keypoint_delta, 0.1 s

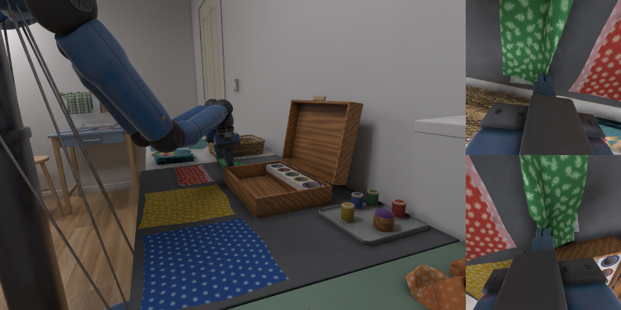R -24 287 1011, 8 100 2, 95 -8 30, 2. L -75 288 1172, 8 100 3, -95 8 -30, 2. Base. Camera 332, -1 24 97, 100 4 0

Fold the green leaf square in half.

R492512497499499500491500497 L492512497499499500491500498 B500500500
